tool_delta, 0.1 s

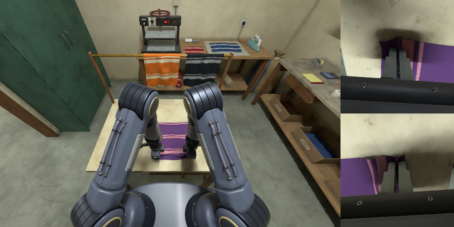R 118 786 317, 0 100 0, -1 0 -100, 4. L -81 786 318, 0 100 0, 1 0 100, 3. Base. Head 0 50. Camera 1599, 0 77 64, 100 0 0

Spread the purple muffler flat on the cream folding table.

R501494503501500500502 L500505503500500500502 B500500500 E500500
